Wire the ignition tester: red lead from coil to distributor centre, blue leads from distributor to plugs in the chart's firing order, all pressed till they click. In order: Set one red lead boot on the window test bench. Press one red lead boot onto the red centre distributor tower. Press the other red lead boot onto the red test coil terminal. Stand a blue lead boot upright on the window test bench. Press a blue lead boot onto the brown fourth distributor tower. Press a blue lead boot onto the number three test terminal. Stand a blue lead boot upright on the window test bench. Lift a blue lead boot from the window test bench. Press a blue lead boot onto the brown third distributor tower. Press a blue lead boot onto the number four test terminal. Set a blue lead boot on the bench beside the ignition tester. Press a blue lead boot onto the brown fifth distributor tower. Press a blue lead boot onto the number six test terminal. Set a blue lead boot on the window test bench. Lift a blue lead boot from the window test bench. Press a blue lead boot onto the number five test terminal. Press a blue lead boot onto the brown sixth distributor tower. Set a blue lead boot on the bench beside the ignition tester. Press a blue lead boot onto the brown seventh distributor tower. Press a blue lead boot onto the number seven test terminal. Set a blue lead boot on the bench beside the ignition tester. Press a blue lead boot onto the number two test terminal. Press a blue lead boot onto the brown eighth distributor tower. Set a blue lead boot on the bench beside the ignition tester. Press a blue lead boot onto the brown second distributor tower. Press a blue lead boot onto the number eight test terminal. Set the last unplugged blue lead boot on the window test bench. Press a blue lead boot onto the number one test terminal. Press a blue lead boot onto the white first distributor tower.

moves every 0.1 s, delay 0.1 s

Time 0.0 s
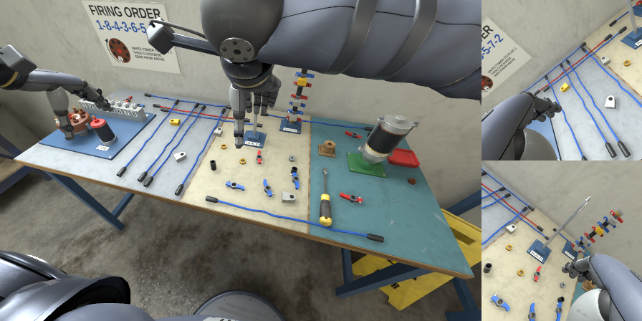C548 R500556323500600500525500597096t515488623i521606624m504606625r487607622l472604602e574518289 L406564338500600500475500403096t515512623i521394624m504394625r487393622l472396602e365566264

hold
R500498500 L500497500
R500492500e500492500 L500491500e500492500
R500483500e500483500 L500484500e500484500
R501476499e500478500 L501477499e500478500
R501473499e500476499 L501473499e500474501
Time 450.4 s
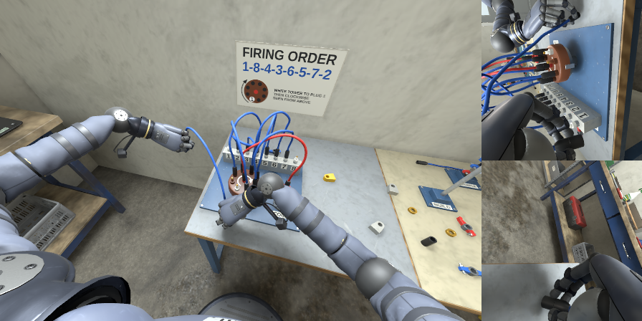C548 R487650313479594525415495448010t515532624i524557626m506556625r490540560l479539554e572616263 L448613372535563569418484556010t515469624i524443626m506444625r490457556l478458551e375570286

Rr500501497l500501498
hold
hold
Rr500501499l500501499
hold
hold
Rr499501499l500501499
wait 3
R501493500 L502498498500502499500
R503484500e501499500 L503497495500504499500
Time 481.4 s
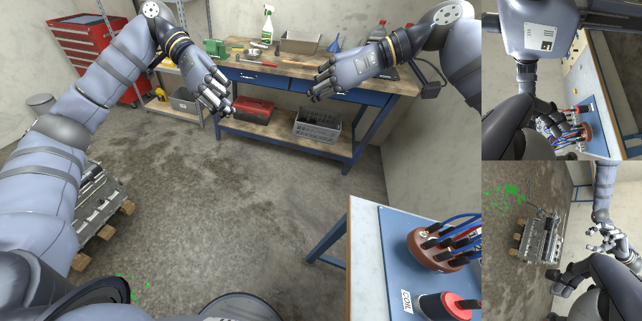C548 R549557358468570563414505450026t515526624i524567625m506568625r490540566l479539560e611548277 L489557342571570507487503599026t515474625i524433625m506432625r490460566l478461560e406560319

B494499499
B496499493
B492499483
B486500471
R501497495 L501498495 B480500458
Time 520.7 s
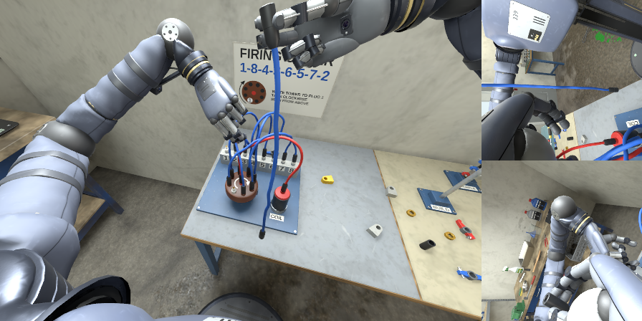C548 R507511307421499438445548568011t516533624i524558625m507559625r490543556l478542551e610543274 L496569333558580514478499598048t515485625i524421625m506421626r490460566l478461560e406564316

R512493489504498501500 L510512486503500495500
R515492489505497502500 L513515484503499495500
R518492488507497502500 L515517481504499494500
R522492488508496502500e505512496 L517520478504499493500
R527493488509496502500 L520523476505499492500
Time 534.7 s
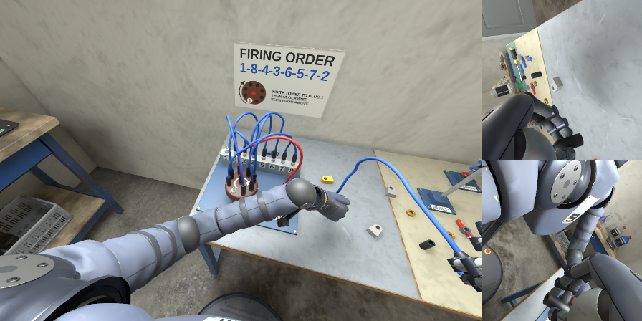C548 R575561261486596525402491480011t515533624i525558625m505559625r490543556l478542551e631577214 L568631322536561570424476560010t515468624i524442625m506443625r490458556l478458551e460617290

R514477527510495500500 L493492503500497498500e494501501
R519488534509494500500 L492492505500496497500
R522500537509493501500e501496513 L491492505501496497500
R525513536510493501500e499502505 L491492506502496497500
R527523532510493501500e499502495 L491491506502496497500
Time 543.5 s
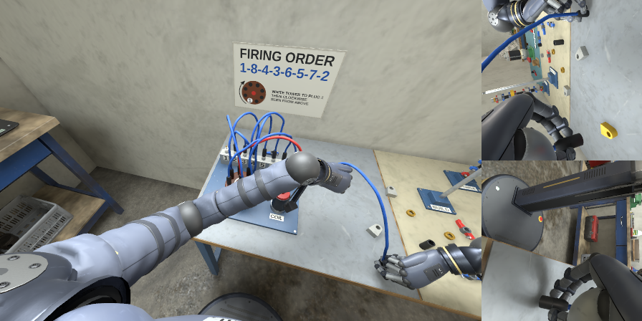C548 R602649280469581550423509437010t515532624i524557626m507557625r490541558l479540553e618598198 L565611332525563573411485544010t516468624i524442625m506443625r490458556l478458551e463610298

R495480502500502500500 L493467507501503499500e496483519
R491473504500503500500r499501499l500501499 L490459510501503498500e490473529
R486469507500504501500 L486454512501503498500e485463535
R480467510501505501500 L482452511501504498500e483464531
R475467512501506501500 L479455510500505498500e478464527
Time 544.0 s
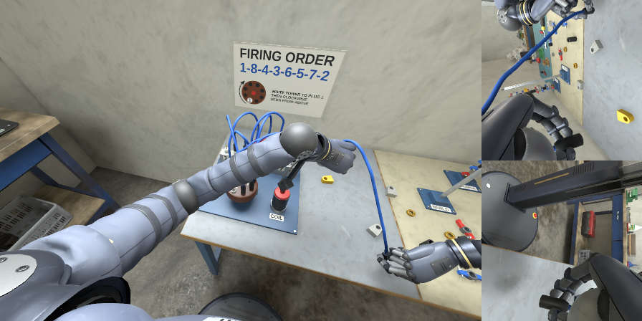C548 R597636282471580552419509442010t515532624i524557626m507557625r490542556l478541551e619595198 L560591337531560574414485548010t515468624i524442625m506443625r490458556l478458551e458595312

R469468514501508501500 L475460509499505498500e473467523
R465469517501510502500 L471464509499505498500e472475516
R461471519501510503500 L468470507499505498500e472485509
R459471520501510503500 L465476505499506498500
R458470520501510502500t504517495m499492496 L461482503498506499500
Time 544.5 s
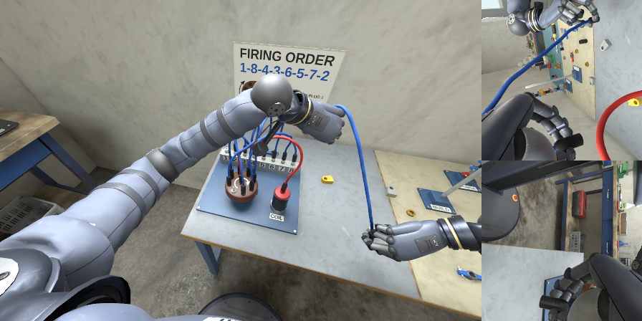C548 R580619291478579557411507456010t515532624i524557626m507557625r490543556l478541551e620597204 L546572341539559571418487556010t515468624i524442625m506443625r490458556l478458551e443584320

R459469520501509502500 L458486502498506499500
R460468519502508502500 L455489500498507499500
R461467519502508503500t501518494i498490496 L452493499498507500500
R462466519502507503500 L450497498499507500500
R463465519502507502500 L449501497499507500500
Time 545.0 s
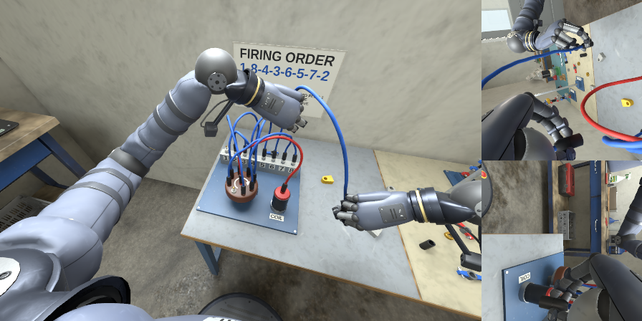C548 R559602302485577562405505471010t515532624i524557626m506557625r490543556l478541551e618600224 L522566341548560564426490566010t516468624i524442625m506443625r490458556l478458551e422583317

R463466519501508502500 L450506497498506500500
R462467519501509502500 L451512498498505501500
R461468519502511502500 L454518498498505501500
R460468520503513502500e473493557 L458523499498505501500
R460469521503514502500e467490558 L461527501498504501500
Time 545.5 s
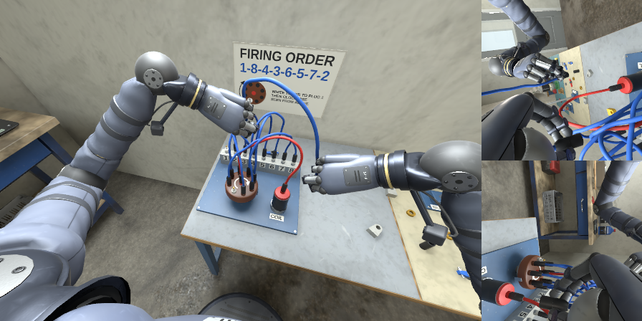C548 R539584313494575566401503488010t515532624i524557626m506557625r490543556l478541551e609597254 L497572339555561557433492574010t516468624i524442625m506443625r490458556l478458551e400587304

R459471521502515502500e464485556 L463531503498503501500
R458474521502516501500e460481552 L466535504498503501500
R457478520503516501500 L469537506498503501500e482509473
R457484518503516501500e460478539 L472538511498502501500
R459491515503515501500e469472532 L475539517
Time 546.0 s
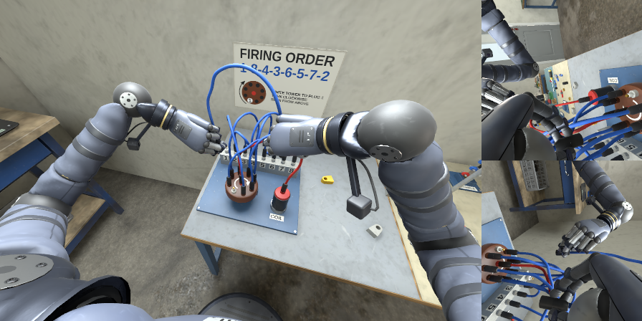C548 R517570324512572568401501516010t515532624i524557626m506557625r490543556l478541551e588587281 L478590342558564551438494578010t516468624i524442625m506443625r490458556l478458551e388592289

R463502510502512500500e480470524 L481537523499501502500
R467513505502510500500e486477516 L487534527
R474524500502507501500e490489508 L494529531500501501500
R479533496501505501500e490506501 L499525533
R483539495 L504520533
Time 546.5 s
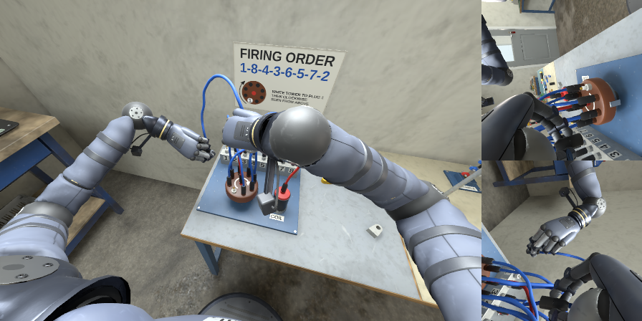C548 R499576328525570567406500535010t514532624i524557626m506557625r490543556l478541551e579579289 L470608356558565549439494579010t516468624i524442625m506443625r490458556l478458551e393596291

R487541495500501500500 L507515532
R490542497 L510512530500499501500
R492540499 L511510528
R493537502 L511508525
R494534505 L511507523
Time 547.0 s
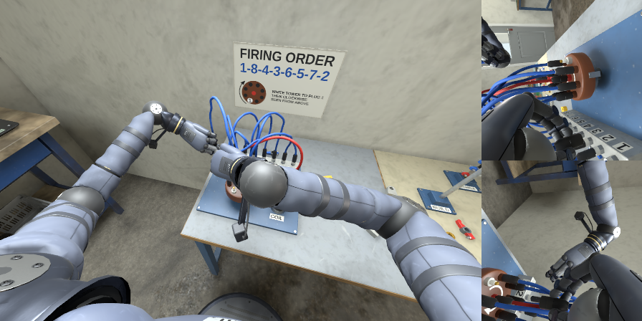C548 R493598326527570566407500537010t514532624i524557626m506557625r490543556l478541551e577591284 L475616372557566549439494579010t516468624i524442625m506443625r490458556l478458551e405597301

R495531506 L511505521
R497528507500501501500 L511505518
R498523506 L510504515
R498518505500500500500 L508502512
R498512504 L506501508
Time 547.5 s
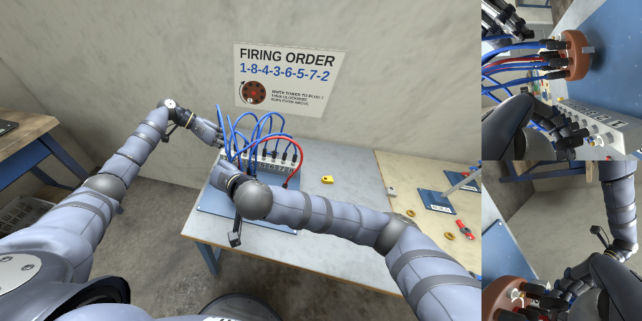C548 R491613330527570566408500538010t514532624i524557626m506557625r490543556l478541551e577597280 L480619382557566549439494579010t516468624i524442625m506443625r490458556l478458551e415594308

R498508503 L504501505
R499504501 L502500503
hold
R500500500 L500500500
R500500500
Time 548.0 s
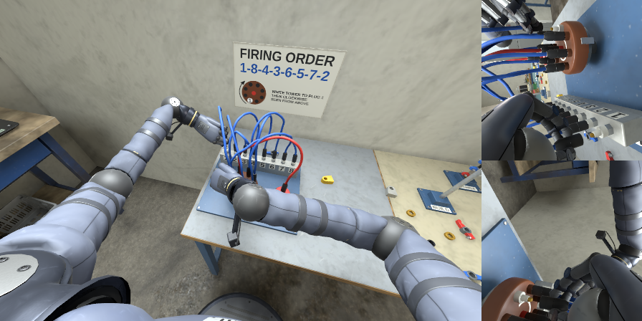C548 R490616331527570566407500538010t514532624i524557626m506557625r490543556l478541551e577598279 L482619384557566549439494579010t516468624i524442625m506443625r490458556l478458551e417594309

hold
R501501500501500502500 L500501500
R501503500501500504500 L500503500
R501505500502500506500 L500505500499500501500
R501506501502500506500 L501506500
R501508500502500505500e507506493 L501506500
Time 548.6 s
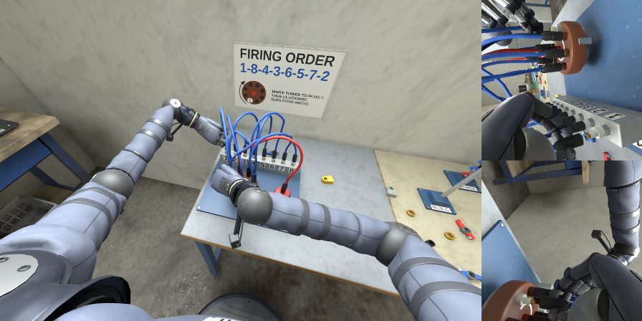C548 R490618331522570568408492538010t514532624i524557626m506557625r490543556l478541551e579601276 L482621385556567549439494579010t516468624i524442625m506443625r490458556l478458551e418594310

R501508500501500504500 L500508500
R500509500 L499509500
R500508500 L500508499
R500508499 L500507499
R500505500 L500505500500500501500
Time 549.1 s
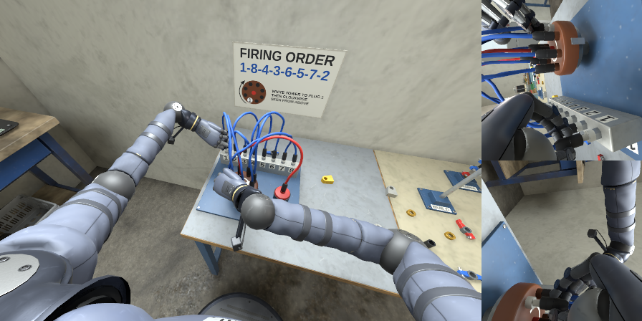C548 R490622331519570569408489538010t513532624i524556625m506558625r490543556l478541551e581603273 L482625384556567549439494579010t515468624i524442625m506443625r490458556l478458551e418595309

hold
R499503500
hold
hold
R500503500499500498500 L499503500499500500500
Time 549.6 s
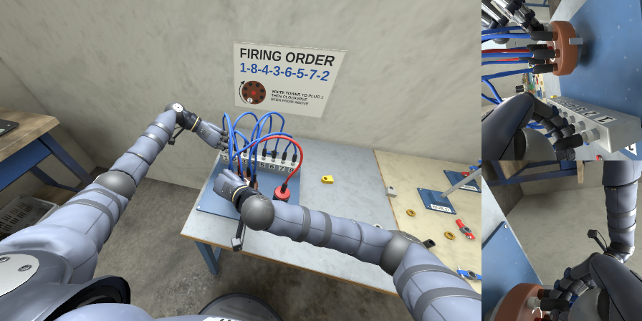C548 R490623332519570569408488538009t512532624i524556625m506558625r490543556l478541551e581603274 L482625385556567549439494579010t515468624i524442625m506443625r490458556l478458551e418595309

R501505500498500496500t506528489i497486494m499486493 L499504501t503473489i498513495m499512494r500499500
R501506501497500495500t508539481i495480491m499481490 L499505501t505461481i496519492m499518490
R502507501497500495500t508540480 L499507502t505461480i496520491
R504512501497501498500m499480490 L500510503498500500500m500519490
R506516502497501501500i494480490m502481489 L501514505497500500500
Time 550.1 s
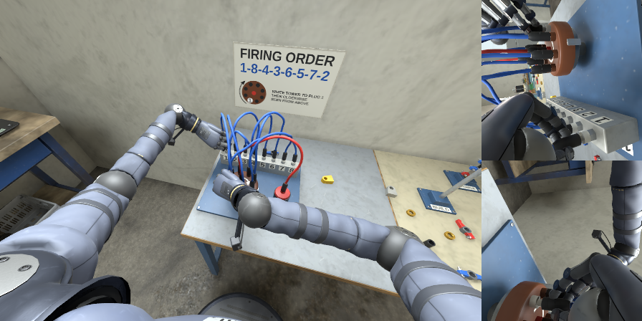C548 R491624332523570567408495538007t511534624i525555625m503557625r490543556l478541551e580602276 L482627386556567548439495579008t514466624i519441625m503444624r490457556l478458551e420595310

R507519503498500503500t509539479i494479490m501480489 L501518506496500501500t506462480
R509523503497500502500 L500520506496500501500
R509522503 L499518506497499501500
hold
R505516503497502497500 L499515505499499502500
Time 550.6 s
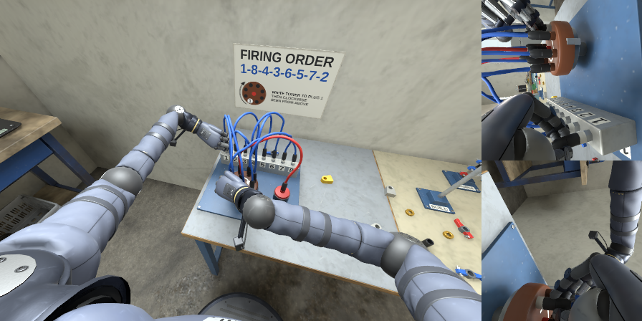C548 R491626333519571568407490537007t509535623i523556625m507558625r490543556l478541551e582604275 L482629388557568546439498579008t513464623i519440625m503443625r490457556l478458551e423594313

R503512503497502495500 L500511502501500502500
R500509502497501494500 L500508500502500502500
R498506502498501495500 L501506498502500502500
R499505501 L501505498501500501500
R500506501499500498500t510541479i495479490m497479488
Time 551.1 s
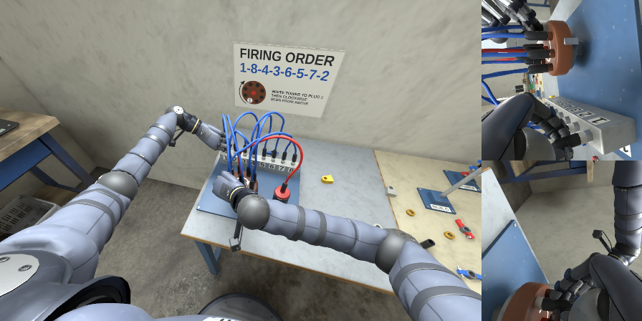C548 R490625332524570567408495538008t510533624i523554625m508557625r490543556l478541551e578603275 L482628385556567549439494579008t514466623i519441625m504444625r490457556l478458551e419596309

R501506501
hold
Rt510541480i494481491m498479489 Lt504470487i501518493m501515492
R501505500t508532487i495487494m499486493r500500502l500499501 Lt501489497i501506499m501505498
Rt506511497i498501499m500500498r500498506l501499505 L501504499t500501500i499499500m501499500
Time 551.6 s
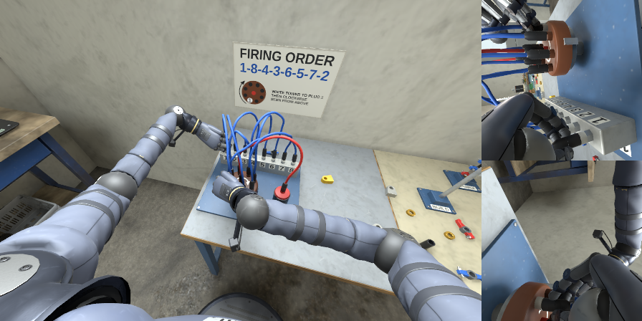C548 R490625332524570567408495538008t510533624i524554625m506557626r490543557l478541551e578603275 L482628385556567549439494579009t513467624i521441625m502444625r490457556l478458551e419596309

R500503500t505496500i501512500m500509499l501497506 L500503499500500500500t501502500i499497500m501498500
R500500498t506494501i501514501m500511500r500498507l501499507 L498501499t501502500i499496500m500497500
R497495495500500500500t506492500i500514500m499510500l500499505 L496495497t501502500i499495500m499496500
R497490493501500501500t503495500i499506500m500504500r500500502l500500505 L493491494t502506500i501494500m501490500r500501502l501502502
R497485490t500498500i499501500r500500501e499495504 L490489490t501505500i503496500m502492499r500502506l500501503
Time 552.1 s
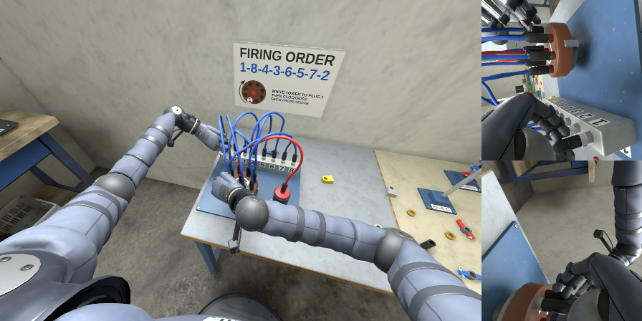C548 R489623329524570567408495538028t516526624i524569625m506569625r490540565l479539560e578603274 L480626383556567549439494579020t514471624i519435625m503437626r490457557l478458551e417596307

R499480488t499501500i500498500m500499500r500500501l500501500 L489489487t501503500m503495500r500501504l500501504
R501475488 L488489484i503499500m502499500r500501503l500501503e478500488
R503471488i500499500l500500499 L486490481r500500502l501503504
R505465490 L485490477i501500500l501502503
R507460493 L485490473r500500502l501500504
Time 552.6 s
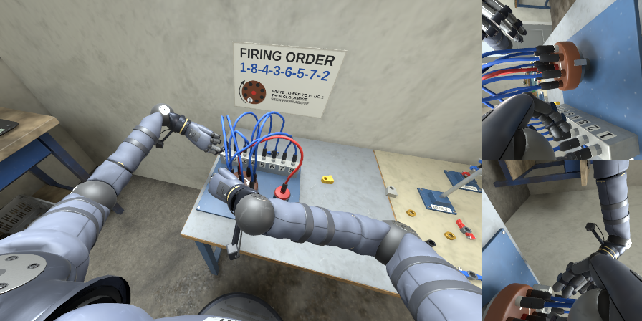C548 R490609323524570567408495538026t515526624i524567625m506568625r490540566l478539560e578598279 L473621374556567549439494579026t515474624i524433625m506432625r490459562l479462557e405597301

R509456497 L486490470500501500500r500500502l500500502
R510455500 L487489469500502500500r500500502l500500501
R512454505500501500500 L488488467500502499500r500500502
R514453509 L488486466
R517454514 L489484465500502500500r500501501
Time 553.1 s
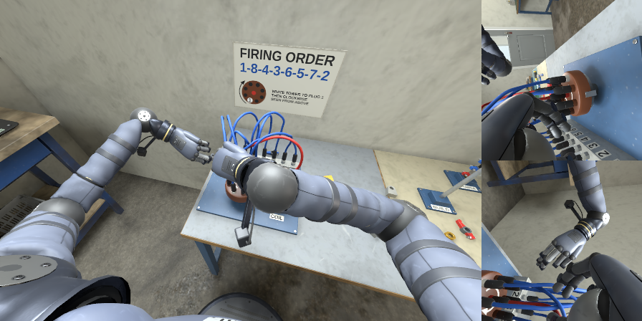C548 R496585324524570567408495539026t515526624i524567625m506568625r490540566l478539560e578587286 L466614357557566548440494580026t515474624i524433625m506432625r490459565l479461559e391597288

R520457517 L491484466
R527463519 L492485471
R532469520 L493487476499501500500e482487485
R539477520499500500500 L493489483499502500500
R544484519 L493491490
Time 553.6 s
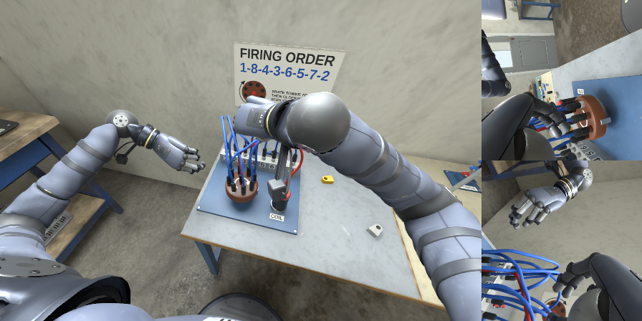C548 R514565335524571566408495538026t515526624i524567625m506568625r490540566l478539560e587576287 L461606342558567546442494582026t515474624i524433625m506432625r490460566l479461559e380591279

R548492518500499500500 L493493497500502500500
R550498516 L494494502500502499500
R551502515500499499500 L494494504500503499500
R551505515501498499500 L494493504
R550508515501498499500 L493491505501502500500
